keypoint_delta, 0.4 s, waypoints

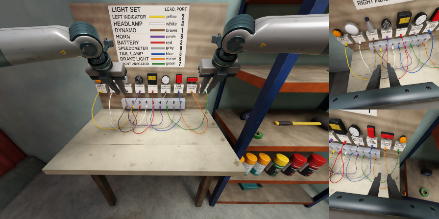R 195 190 501, 1 82 58, 100 0 -1, 22. L -214 203 511, 1 82 58, 100 0 -1, 23. Base. Camera 449, 0 51 86, 100 0 0

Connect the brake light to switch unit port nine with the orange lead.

R501499498498500500498501500 L469487493498500499498500498 B500500500
